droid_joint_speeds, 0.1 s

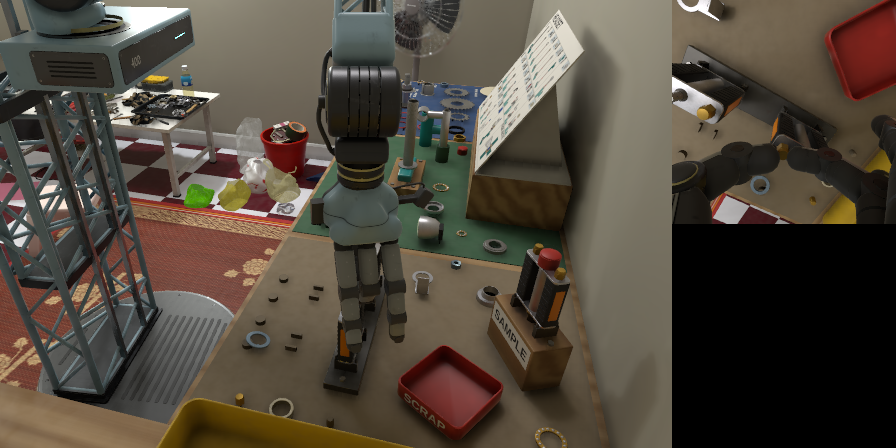R joints -4 63 -50 106 68 47 -13, 599 -343 885, 0 0 -100, 33 -94 0, 6, tips 0 -16 158, 30 95 176, 0 13 160, -30 104 173. Torso joints 620. Base. Camera 634 -916 1359, -10 84 -54, 99 12 0

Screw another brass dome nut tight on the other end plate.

[0.18, -0.16, 0.26, -0.01, -0.24, -0.21, -1.41, 0.98, 0.000, -0.030, 0.009, 0.000, 0.000, 0.000, 0.000, 0.030, 0.010, 0.000, -0.011, 0.010, 0.000, 0.000, 0.000, 0.00]
